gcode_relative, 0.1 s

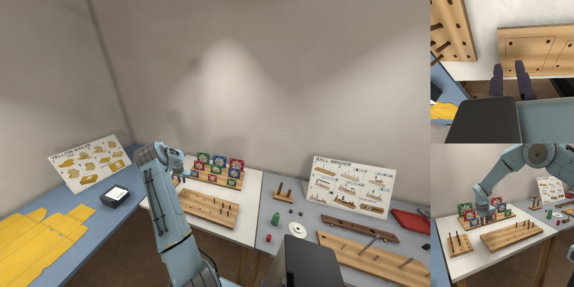R 430 -486 130, 0 -5 -100, -99 -16 0, 21. Base. Camera -29 100 817, 30 -82 -49, -94 -34 0

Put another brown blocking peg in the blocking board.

G91 G1 X23.7 Y-1.6 Z-0.5 A-0.6 B-0.1 C1.0 S20.5
